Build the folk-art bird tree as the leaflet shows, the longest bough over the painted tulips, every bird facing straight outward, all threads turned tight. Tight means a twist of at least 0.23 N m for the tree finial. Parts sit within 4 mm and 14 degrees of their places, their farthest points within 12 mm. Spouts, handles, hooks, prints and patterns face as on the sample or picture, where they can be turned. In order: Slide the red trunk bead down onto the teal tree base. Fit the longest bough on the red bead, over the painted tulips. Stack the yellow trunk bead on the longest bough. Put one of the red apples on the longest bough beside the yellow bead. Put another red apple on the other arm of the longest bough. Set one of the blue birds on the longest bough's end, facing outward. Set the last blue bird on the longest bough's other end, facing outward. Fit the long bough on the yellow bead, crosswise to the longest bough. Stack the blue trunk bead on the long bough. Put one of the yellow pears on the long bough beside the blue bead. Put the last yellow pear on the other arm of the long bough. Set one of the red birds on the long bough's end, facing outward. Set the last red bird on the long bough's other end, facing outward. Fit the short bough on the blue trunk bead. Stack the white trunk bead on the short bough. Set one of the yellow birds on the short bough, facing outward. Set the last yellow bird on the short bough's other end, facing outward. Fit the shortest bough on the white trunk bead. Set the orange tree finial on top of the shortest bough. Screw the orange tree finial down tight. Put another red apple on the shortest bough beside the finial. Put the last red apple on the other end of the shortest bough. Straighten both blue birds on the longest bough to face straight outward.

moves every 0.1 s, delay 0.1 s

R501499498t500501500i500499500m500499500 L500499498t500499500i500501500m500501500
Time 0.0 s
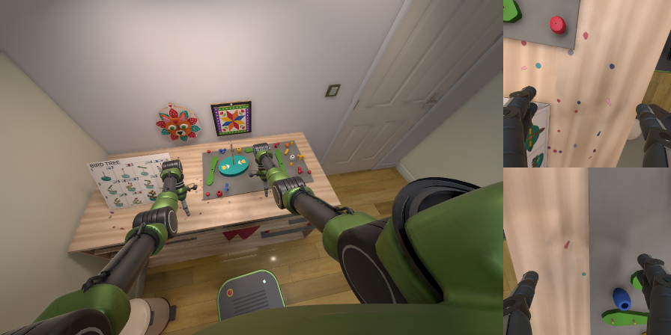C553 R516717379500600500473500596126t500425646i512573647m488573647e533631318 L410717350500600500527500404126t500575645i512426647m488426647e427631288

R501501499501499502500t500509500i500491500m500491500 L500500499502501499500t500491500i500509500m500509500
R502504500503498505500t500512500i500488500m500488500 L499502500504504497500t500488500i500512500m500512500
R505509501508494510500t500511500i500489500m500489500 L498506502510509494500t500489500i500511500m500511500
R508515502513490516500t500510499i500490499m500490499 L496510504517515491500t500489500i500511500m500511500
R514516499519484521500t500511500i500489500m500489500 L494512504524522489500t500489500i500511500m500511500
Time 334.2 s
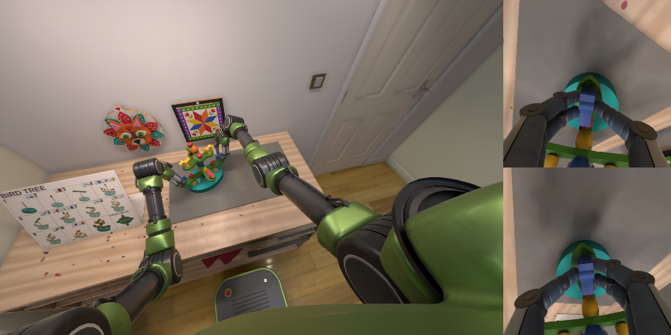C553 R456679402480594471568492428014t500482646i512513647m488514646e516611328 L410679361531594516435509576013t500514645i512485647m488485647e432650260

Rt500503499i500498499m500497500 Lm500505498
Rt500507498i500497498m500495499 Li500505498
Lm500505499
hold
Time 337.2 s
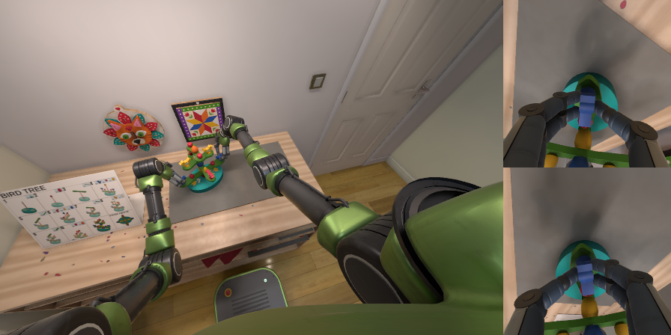C553 R456679401480594471568492428012t500483645i512512646m488512646e516612327 L410679361531594516435509576012t500514645i512485646m488485647e432650260

Rt500501500i500499500m500499500 Lt500499500i500501500m500501500
R501500498t500499500i500501500m500501500 Lt500501500i500499500m500499500
Rt500498500i500502500m500502500 Lt500502500i500498500m500498500
R501500498t500497500i500504500m500504500 Lt500504500i500497500m500497500
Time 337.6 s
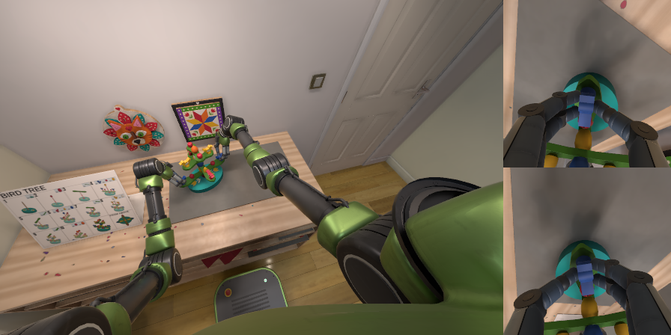C553 R456680402480594471568492428015t500482646i512513647m488514647e516611328 L410679361531594516435509576015t500515645i512484647m488484647e432650260

Rt500496500i500505500m500505500 Lt500505500i500496500m500496500
Rt500494500i500508500m500507500 Lt500506500i500494500m500495500
Rt500497500m500506500 Lt500505500i500496500
hold
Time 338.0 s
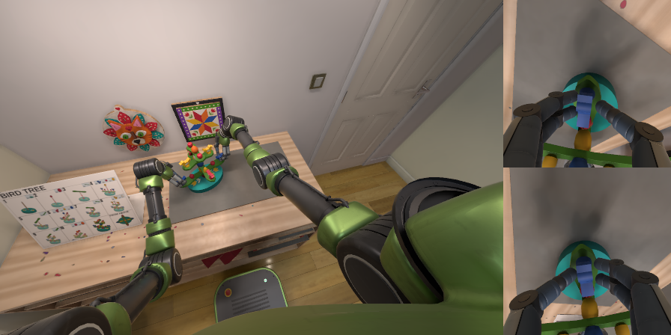C553 R456680401480594471568492428027t500476646i512520647m488520647e516612327 L410680361531594516435509576026t500522645i512479647m488479647e432650260

hold
hold
R501498498 L500498500
R501496498 L500497500
R501494498 L500494499
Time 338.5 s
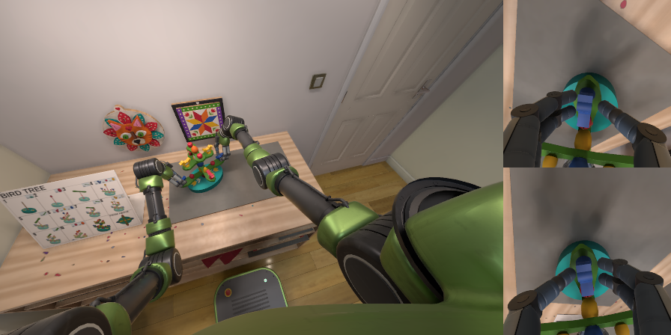C553 R456679401480594471568492428028t500476646i512522647m488522647e516612327 L410679361531594516435509576028t500523645i512478647m488478647e432650260

R502489498 L501490498
R503478500 L499478497
R508466504t500497500i500504500m500504500 L495467493t500504500i500496500m500496500
R520456515t500492500i500508500m500508500 L482456483t500508500i500492500m500492500
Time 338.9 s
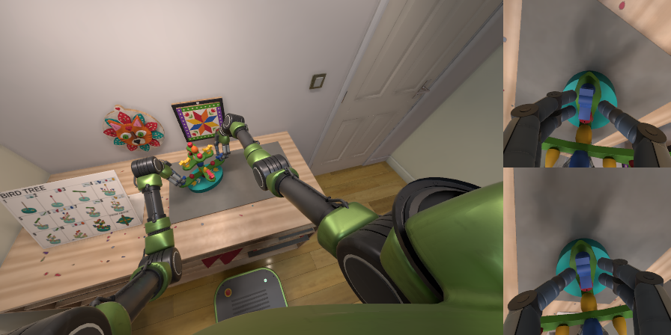C553 R456674402480594471568492428030t500476646i512523647m488523647e517613327 L409674361531594516435509576030t500524645i512477647m488478647e432649261

R531453526 L470453472
R535459529 L467459469
R530469524 L472470473
R521481515 L482482481
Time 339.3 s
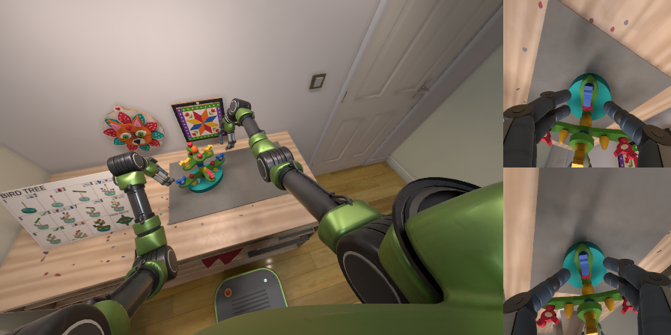C553 R467660411480594471568492428044t500469646i512530647m488530647e521606333 L399660351531594517435508576044t500531646i512470647m488470647e427649261

R513488508 L489489488
R506494503
hold
hold
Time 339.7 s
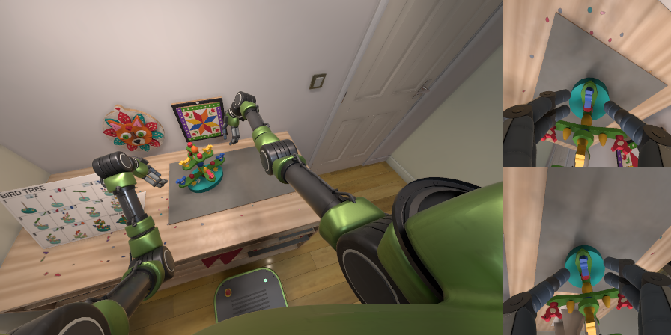C553 R469658413480594471568492428044t500469646i512530647m488530647e522603335 L397658349531594516435509576044t500531646i512470647m488470647e426648261

hold
hold
hold
hold
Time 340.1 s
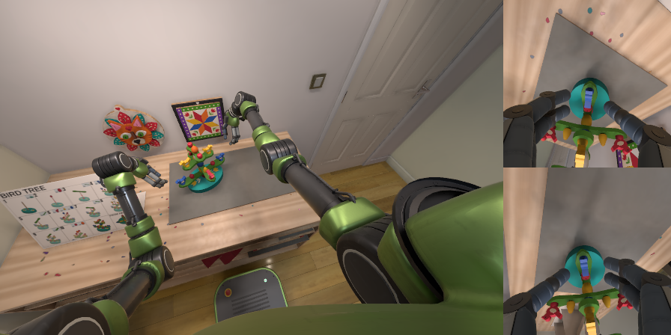C553 R469658413480594471568492428044t500469646i512530647m488530647e522603335 L397658349531594516435509576044t500531646i512470647m488470647e426648261

hold
hold
hold
hold
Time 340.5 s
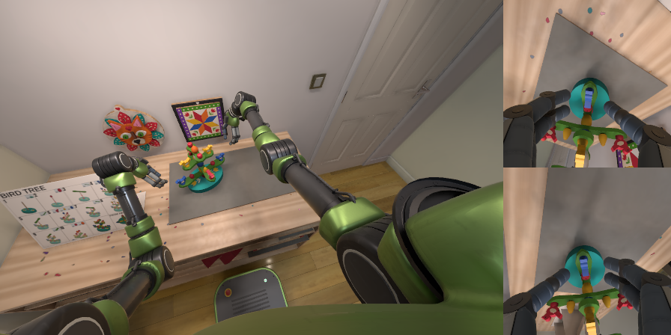C553 R469658413480594471568492428044t500469646i512530647m488530647e522603335 L397658349531594516435509576044t500531646i512470647m488470647e426648261

done
